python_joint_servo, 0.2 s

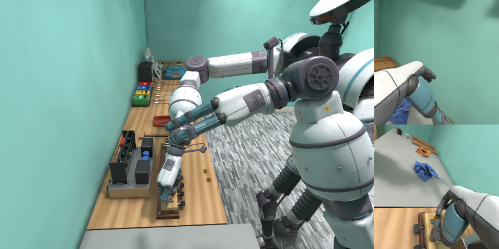R joints 96 23 -103 94 58 -41 36, 694 132 76, -1 1 -100, 65 76 0, 5, tips 24 39 133, 27 73 136, 9 55 79. L joints 50 40 2 133 36 -94 90, 660 298 507, 60 -57 -56, -71 -70 -5, 119, tips 21 14 152, 30 -130 154, 6 -130 154. Torso joints 524. Base. Camera 764 724 738, -18 -85 -49, -98 19 3
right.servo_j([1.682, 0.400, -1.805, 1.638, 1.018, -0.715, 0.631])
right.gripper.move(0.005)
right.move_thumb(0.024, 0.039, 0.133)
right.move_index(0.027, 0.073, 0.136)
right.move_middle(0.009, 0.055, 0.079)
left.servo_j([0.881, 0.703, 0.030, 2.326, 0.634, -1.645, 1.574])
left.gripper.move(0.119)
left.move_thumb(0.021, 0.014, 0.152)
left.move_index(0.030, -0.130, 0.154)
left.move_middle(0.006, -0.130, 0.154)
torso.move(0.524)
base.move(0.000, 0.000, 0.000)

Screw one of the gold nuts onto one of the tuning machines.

right.servo_j([1.674, 0.398, -1.806, 1.632, 1.010, -0.711, 0.630])
right.gripper.move(0.000)
right.move_thumb(0.025, 0.045, 0.131)
right.move_index(0.028, 0.068, 0.133)
